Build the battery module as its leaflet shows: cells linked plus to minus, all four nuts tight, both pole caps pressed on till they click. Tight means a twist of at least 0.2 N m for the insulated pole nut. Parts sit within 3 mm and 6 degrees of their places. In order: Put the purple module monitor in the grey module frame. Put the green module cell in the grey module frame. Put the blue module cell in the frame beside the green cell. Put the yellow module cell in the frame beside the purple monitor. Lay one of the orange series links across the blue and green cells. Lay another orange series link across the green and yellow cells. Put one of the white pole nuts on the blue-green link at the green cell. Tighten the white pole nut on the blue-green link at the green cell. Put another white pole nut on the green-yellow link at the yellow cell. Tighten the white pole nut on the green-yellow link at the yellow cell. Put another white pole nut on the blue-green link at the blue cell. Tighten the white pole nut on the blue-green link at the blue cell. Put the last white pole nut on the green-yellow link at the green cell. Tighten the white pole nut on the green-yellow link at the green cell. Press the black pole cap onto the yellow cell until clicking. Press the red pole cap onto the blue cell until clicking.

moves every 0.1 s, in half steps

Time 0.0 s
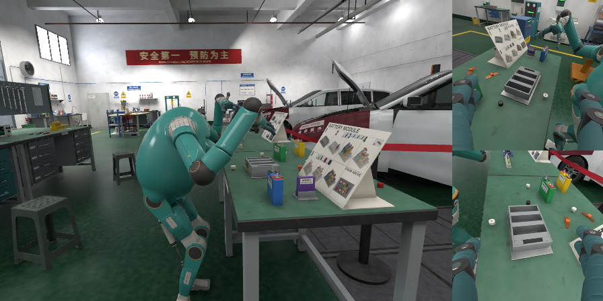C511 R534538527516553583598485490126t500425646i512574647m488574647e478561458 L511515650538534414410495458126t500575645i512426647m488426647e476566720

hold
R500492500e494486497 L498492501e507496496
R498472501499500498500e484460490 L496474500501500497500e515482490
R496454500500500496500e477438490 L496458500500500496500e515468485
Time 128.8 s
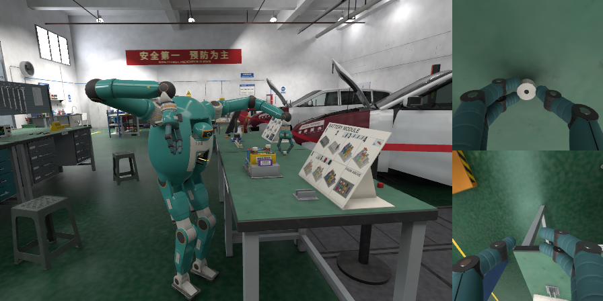C511 R450545479513595471511527595032t500475646i512524647m488524647e369486509 L601588673500600500595500469019t500519645i512483647m488482646e545503715

L500478500
L500458500t500487495i500511496
L500448500t500488496i500510497
L500452500t500489496i500509497m500509497
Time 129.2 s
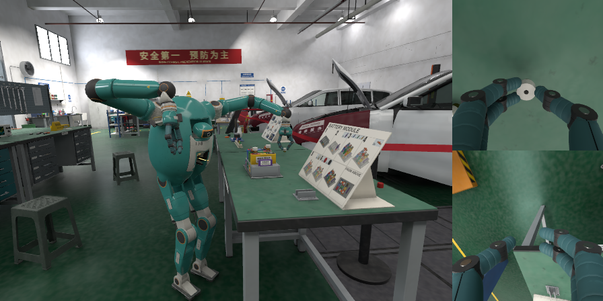C511 R450545479513595471511527595032t500475646i512524647m488524647e369486509 L601580673500600500595500470017t500518645i512484646m488483646e544500716

L502470499
Lt500490496m500508497
Li500509497
Li500508497
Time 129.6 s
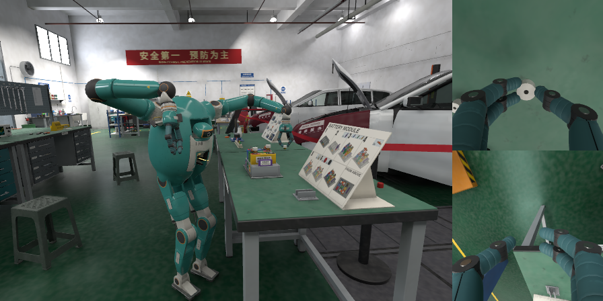C511 R450545479513595471511527595032t500475646i512524647m488524647e369486509 L601576673500600500595500470017t500518645i512484646m488483646e543499717

Lt500491497
Lm500507498
hold
L500502500
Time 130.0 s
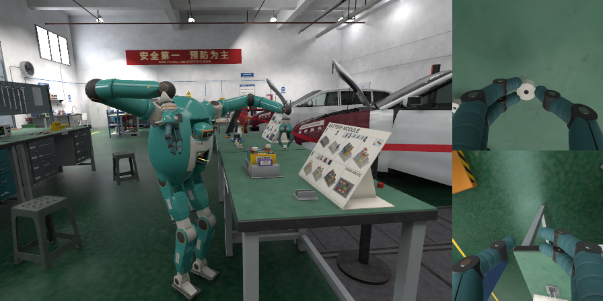C511 R450545479513595471511527595032t500475646i512524647m488524647e369486509 L601576673500600500595500470017t500518645i512484646m488483646e543499716

hold
hold
hold
L478480466495480491500i500507498
L455460431491460482500
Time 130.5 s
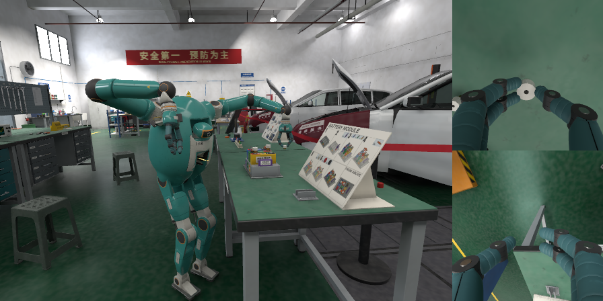C511 R450545479513595471511527595032t500475646i512524647m488524647e369486509 L599575670502600499597497475017t500518645i512484646m488483646e543498717

L447450417489454479500
Re500500500 L448452419487454480500e489476506
L447454417486454482500
L447456417484454486500
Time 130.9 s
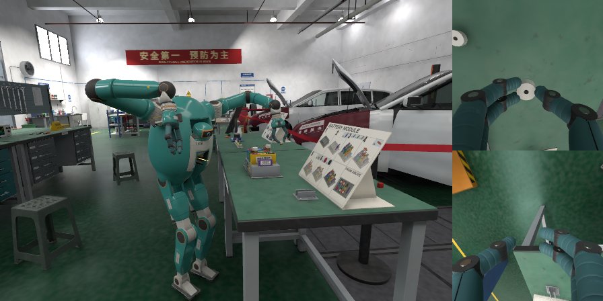C511 R450545479513595471511527595032t500475646i512524647m488524647e369486509 L588564652520598493598481511017t500518645i512483647m488483646e540493719

L449460416485456492500
L449462416486454498500
L448466414488454504500
L449468412489454508500e541500431
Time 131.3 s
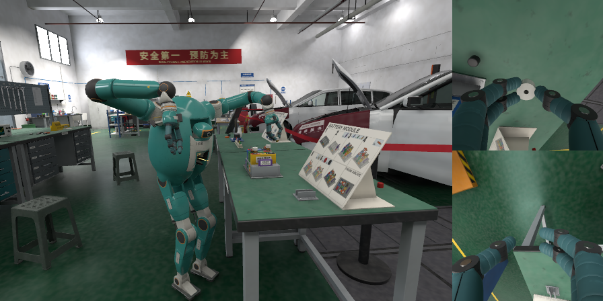C511 R450545479513595471511527595032t500475646i512524647m488524647e369486509 L577556632526596491587480545017t500518645i512483647m488483646e546493710

L449472412491452514500e540494418
L449476412495450521500
L450480409498450526500
L450484409501452527500
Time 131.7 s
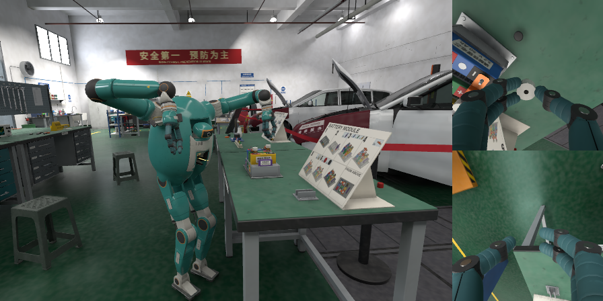C511 R450545479513595471511528595032t500475646i512524647m488524647e369486509 L566551612515599494567494574017t500518645i512483647m488483646e555493690

L452494412502454526500
L456504419503458523500
L472506451503474514500
hold
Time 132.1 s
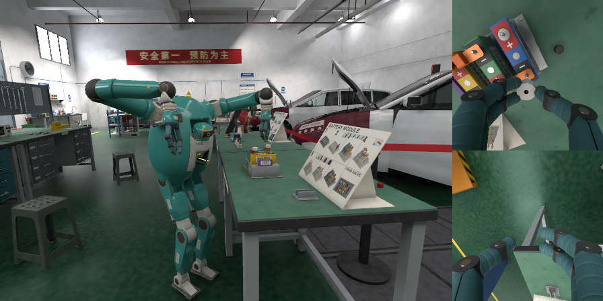C511 R450545478513595471511527595032t500475646i512524647m488524647e369486509 L556551596501600499543501590017t500518645i512483647m488483646e558495671

hold
hold
hold
hold
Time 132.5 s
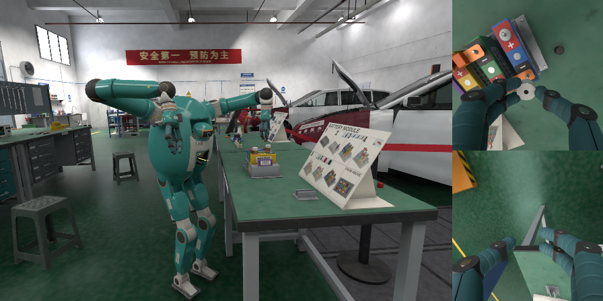C511 R450545479513595471511527595032t500475646i512524647m488524647e369486509 L556551596501600498543501590017t500518645i512483647m488483646e558495672

L500520500498494501500
L500536500499488503500
L500532500
L500520500
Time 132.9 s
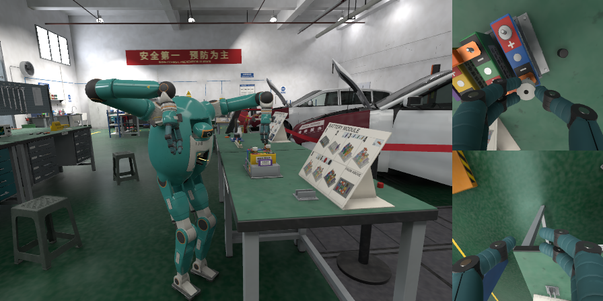C511 R450545479513595471511527595032t500475646i512524647m488524647e369486509 L556556596499600498538502593017t500518645i512483647m488483646e558497672

L500514500500498500500
L500512500
L500508500
hold
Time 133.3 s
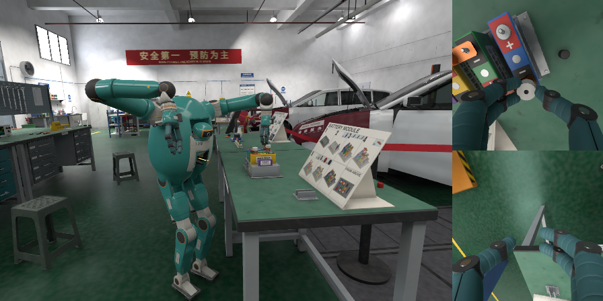C511 R450545479513595471511528595032t500475646i512524647m488524647e369486509 L556558596499600498537502593017t500518645i512484647m488483646e558498672

hold
L501502497499550498500t500492497m500506498
L503500496498598496500e501502497
L503500496499614498500
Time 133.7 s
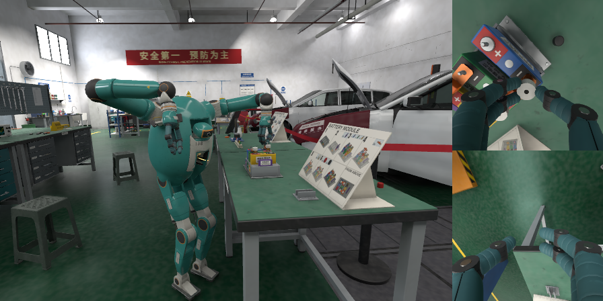C511 R450545479513595471511527595032t500475646i512524647m488524647e369486509 L556558596500600498575501567018t500518645i512484647m488483646e559499672

L503500496499618498500
L503500496499620498500
L502500495498618496500
L502500495498618496500e500502496
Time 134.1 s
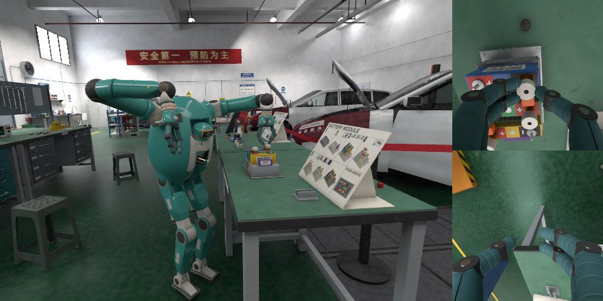C511 R450545479513595471511527595032t500475646i512524647m488524647e369486509 L557558596500600499599500484017t500518645i512483647m488483646e559501671

L502500495499618498500
L500500496499618498500
L500500496499618498500
L500500496499618498500
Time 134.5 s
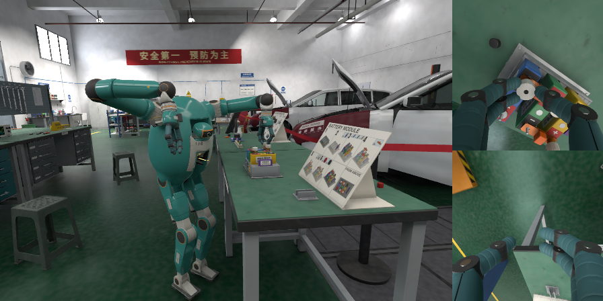C511 R450545479513595471511527595032t500475646i512524647m488524647e369486509 L556558595500600500550500413018t500518645i512483647m488483646e559502670

L498500496499618498500e500502496
L498500496499618498500
L498500496499620498500
L499500498497618499500
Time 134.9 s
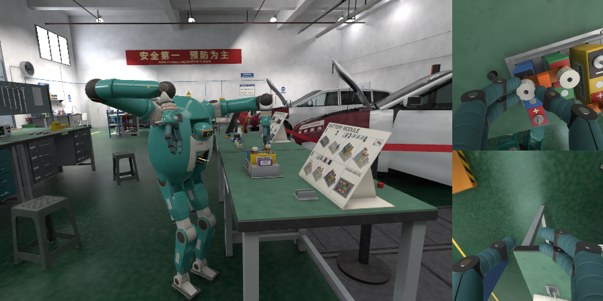C511 R450545479513595471511527595032t500475646i512524647m488524647e369486509 L556558595500600500465500406018t500518645i512483647m488483646e559503670

L497500499498618501500
L497500499500618500500e500502500
L499500498497618499500
L500500500497616499500
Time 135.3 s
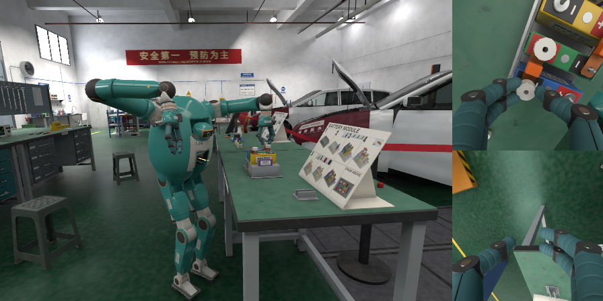C511 R450545479513595471511527595032t500475646i512524647m488524647e369486509 L556558596500600499405500469018t500518645i512483647m488483646e559504670

L500500500500616500500
L500500500500616500500
L501500502498616501500e500500504
L501500502497616499500
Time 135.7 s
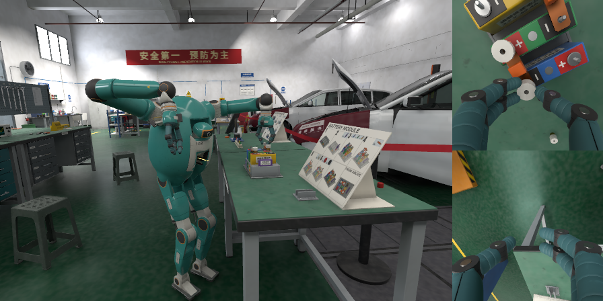C511 R450545479513595471511527595032t500475646i512524647m488524647e369486509 L556558596500600499415500553018t500518645i512484647m488483646e559505670

L501500502499618498500t500493498i500505498m500505499
L503500501500618500500t500498499i500502499m500502499
L503498501500600500500t500501500i500499500m500499500
L502498499500518500500t500502500i500498500m500497500
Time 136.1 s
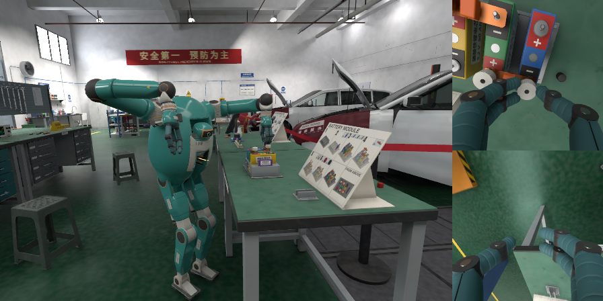C511 R450545479513595471511527595032t500475646i512524647m488524647e369486509 L556558596500600500474500597020t500520645i512483647m488483646e559507671

L499498498500430500500t500503500i500496500m500496500
L497498499500392500500e500488500
L497498499501384502500
L499500498501382502500i500498500
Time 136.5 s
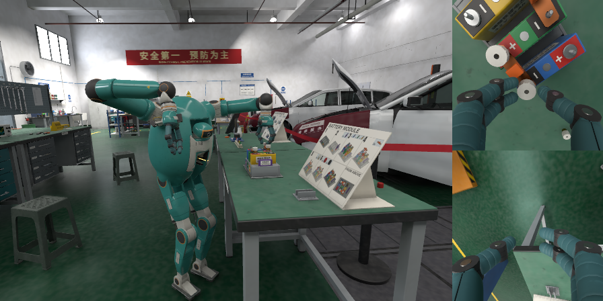C511 R450545479513595471511527595032t500475646i512524647m488524647e369486509 L556558596500600499413500549026t500522645i512479647m488479646e559505670

L499500498501382502500m500499500
L499500498501384502500
L501500497502384499500i500499500
L501500497502384499500t500501500
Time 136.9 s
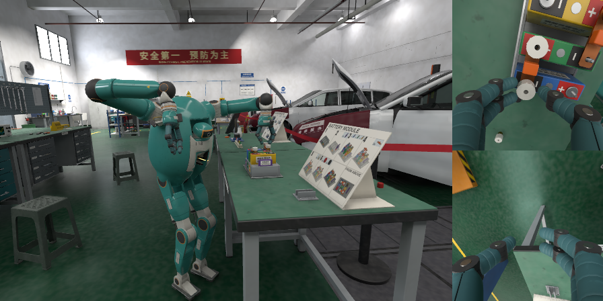C511 R450545479513595471511527595032t500475646i512524647m488524647e369486509 L556558595500600500407500463027t500522645i512478647m488479646e559505670

L501500497501382502500e499490498
L502500499501384502500
L502500499500384500500
L502502499500384500500
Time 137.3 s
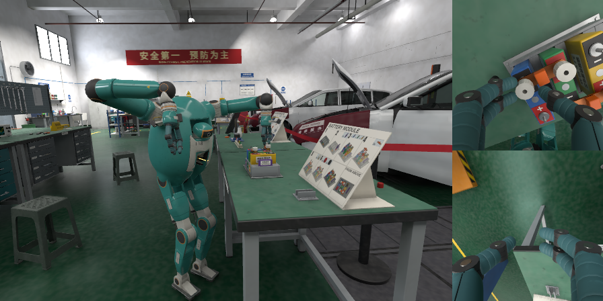C511 R450545479513595471511527595032t500475646i512524647m488524647e369486509 L556558595500600499470499405028t500523645i512478647m488478646e559503670

L503500501501384502500
L503500501503382501500
L503500501503382501500
L502500499500384500500e498488501
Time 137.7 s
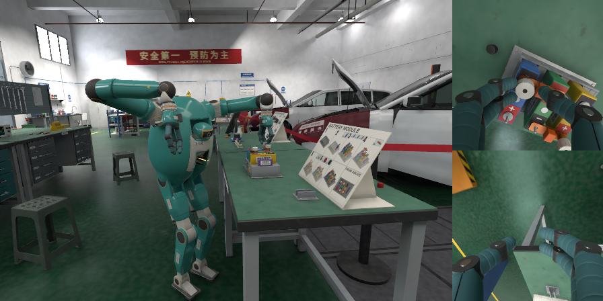C511 R450545479513595471511527595032t500475646i512524647m488524647e369486509 L557558595500600500555500416028t500523645i512478647m488478646e559502670

L503500501500384500500
L501500502501384502500
L502500504501382502500
L501500502502382499500
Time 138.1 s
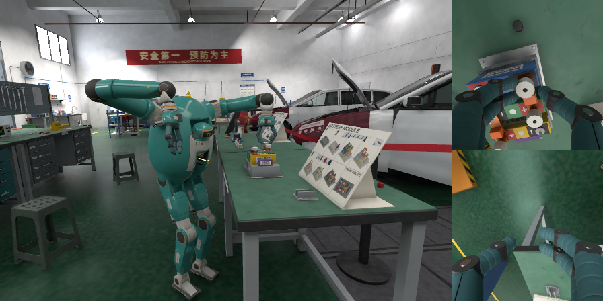C511 R450545479513595471511527595032t500475646i512524647m488524647e369486509 L557558596500600499599500490028t500523645i512478647m488478646e559500670

L499500503503384501500
L498500501501384502500
L499502503500384500500t500496500i500504500m500504500e497488504
L496502502500384500500t500495500i500505500
